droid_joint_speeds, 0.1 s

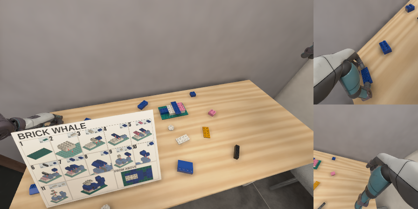R joints 90 69 -29 118 -109 95 -144, 655 -398 405, 0 0 -100, 100 0 0, 119, tips 21 -14 152, 30 130 154, 6 130 155. L joints 129 108 -126 119 52 -34 34, 483 596 7, 0 1 -100, -100 -9 0, 34, tips 23 -20 139, 23 -96 141, 9 -54 93. Torso joints 404. Base. Head 11 46. Camera 225 14 595, 68 13 -72, 19 -98 0

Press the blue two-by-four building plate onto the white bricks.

[0.00, 0.00, 0.00, 0.00, 0.00, 0.00, 0.00, 0.00, 0.000, 0.000, 0.000, 0.000, 0.000, 0.000, 0.000, 0.000, 0.000, 0.00, 0.00, 0.00, 0.00, 0.00, 0.00, 0.00, 0.71, 0.000, 0.000, 0.000, 0.006, 0.009, -0.015, 0.000, 0.000, 0.000, 0.000, 0.000, 0.000, 0.00, 0.00, 0.00]
